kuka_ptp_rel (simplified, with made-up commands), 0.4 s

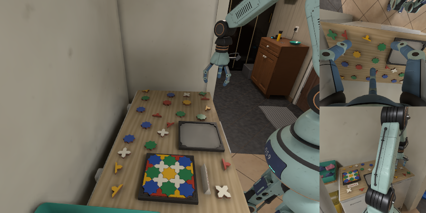R joints 50 17 109 4 51 -120, 291 -344 217, 0 0 -100, 39 92 0, 98, tips 0 -62 146, 47 28 147, -47 28 147. Torso joints 320. Base. Camera 513 549 591, 8 -85 -52, -100 -8 -1

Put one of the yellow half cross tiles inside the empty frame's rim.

PTP_REL {A1 -0.49, A2 10.88, A3 -0.65, A4 0.73, A5 -10.01, A6 11.94}
GRIP(66.0)
SET_thumb({thumb_x 0.0, thumb_y 11.8, thumb_z 0.1})
SET_index({index_x -11.6, index_y -7.1, index_z 0.1})
SET_middle({middle_x 11.5, middle_y -7.1, middle_z 0.1})
